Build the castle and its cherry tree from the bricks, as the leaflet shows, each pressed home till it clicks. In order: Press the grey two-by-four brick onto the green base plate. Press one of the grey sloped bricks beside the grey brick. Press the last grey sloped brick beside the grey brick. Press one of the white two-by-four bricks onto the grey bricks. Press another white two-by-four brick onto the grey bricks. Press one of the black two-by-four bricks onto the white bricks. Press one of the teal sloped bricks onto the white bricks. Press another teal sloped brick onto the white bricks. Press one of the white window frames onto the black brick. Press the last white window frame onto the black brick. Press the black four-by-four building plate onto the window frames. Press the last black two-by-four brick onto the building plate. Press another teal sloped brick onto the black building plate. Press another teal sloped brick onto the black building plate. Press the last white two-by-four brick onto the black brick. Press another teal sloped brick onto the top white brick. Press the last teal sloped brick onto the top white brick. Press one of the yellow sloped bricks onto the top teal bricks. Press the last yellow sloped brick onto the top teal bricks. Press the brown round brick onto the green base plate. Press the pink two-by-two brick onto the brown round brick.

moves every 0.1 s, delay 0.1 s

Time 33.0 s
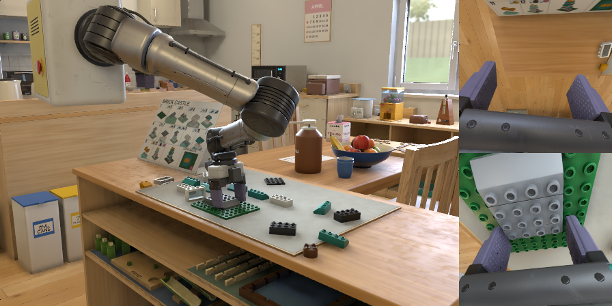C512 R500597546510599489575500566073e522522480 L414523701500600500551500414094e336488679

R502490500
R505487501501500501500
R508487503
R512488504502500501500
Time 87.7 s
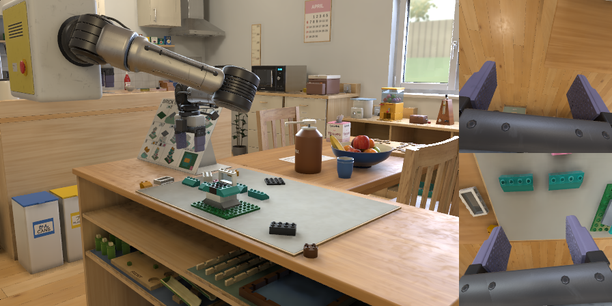C512 R468569602500600500576500435074e505516529 L363523731500600500562500422094e289488699

R493499506496485502500
R489501509494477504500
R484503513492472504500
R481505515491469504500
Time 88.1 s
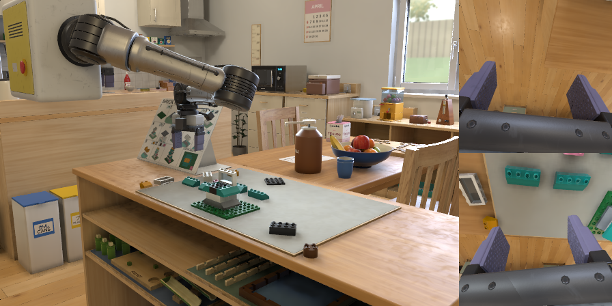C512 R465569604497600495588500452078e505515535 L363523731500600500562500422094e289488699

R478507517490468503500
R477509519490469502500
R477510521490469500500
R477512521490469499500
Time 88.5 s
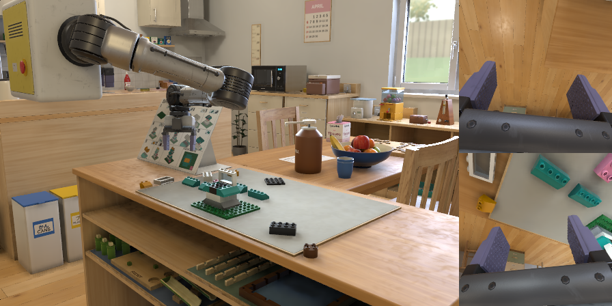C512 R457571611499598480600500494078e502516553 L363523731500600500562500422094e289488699

R477514521491469498500
R477515521491469497500
R478517521491469496500e473498549
R480520521492469495500e471488552
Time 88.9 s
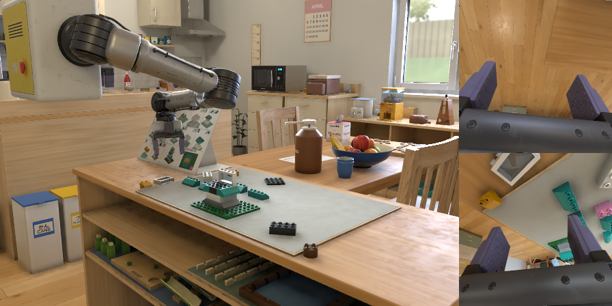C512 R447577620513594469593500538078e494518573 L363523731500600500562500422094e289488699

R483525519493469494500e470490546
R486528516494471494500
R490529510496482496500
R495526505
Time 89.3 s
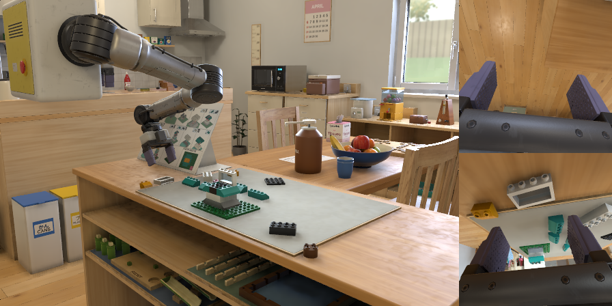C512 R440587627534589469568500573078e481515592 L363523731500600500562500422094e289488699

R499519501500499500500
R500511500
R499505500
hold
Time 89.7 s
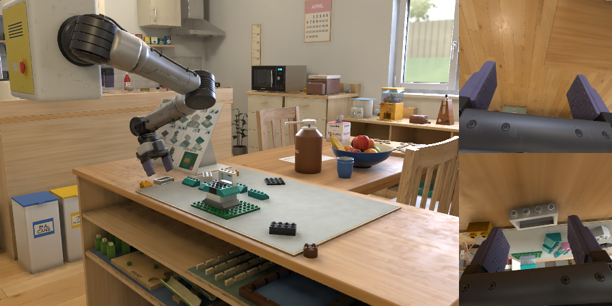C512 R439595629537588470563500578078e477520594 L363523731500600500562500422094e289488699

hold
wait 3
R501499500
hold
hold
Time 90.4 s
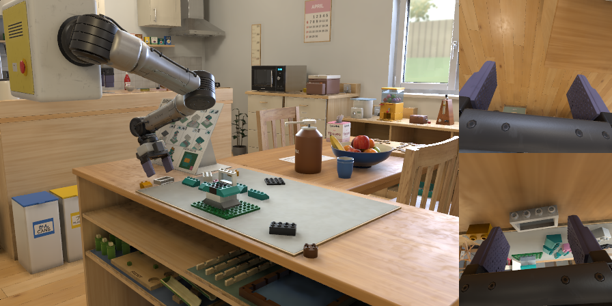C512 R439595629537588470563500577078e477520594 L363523731500600500562500422094e289488699

hold
R501503499
R503505497500501500500
R504510496
R505512495500500500472
